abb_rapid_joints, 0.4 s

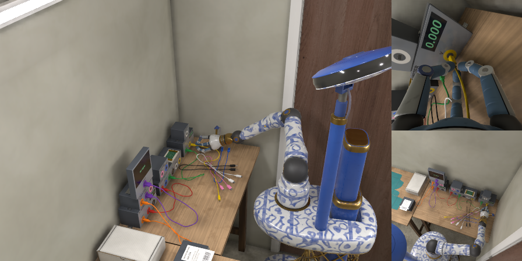R joints 90 74 55 96 117 13 -11, 589 -407 865, 92 -10 -38, -38 4 -92, 8, tips 0 -12 145, 10 6 145, -10 6 145. Torso joints 508. Base. Camera 140 1453 2189, 20 -82 -54, -98 -21 -4
MoveAbsJ [90.0,74.5,55.5,96.1,117.4,12.7,-11.3], vmax, fine, tool0;
g_MoveTo 7.6;
Set_thumb [0.0,-12.3,145.2];
Set_index [9.6,5.7,144.7];
Set_middle [-10.3,6.1,144.8];
Set_torso [507.8];
Set_base [0.0,0.0,0.0];

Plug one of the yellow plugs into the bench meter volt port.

MoveAbsJ [90.0,74.6,55.6,96.0,117.3,12.5,-11.2], vmax, fine, tool0;
g_MoveTo 2.6;
Set_thumb [0.0,-9.0,146.9];
Set_index [6.9,3.9,146.7];
Set_middle [-7.8,4.4,146.9];
Set_base [0.1,0.0,0.0];
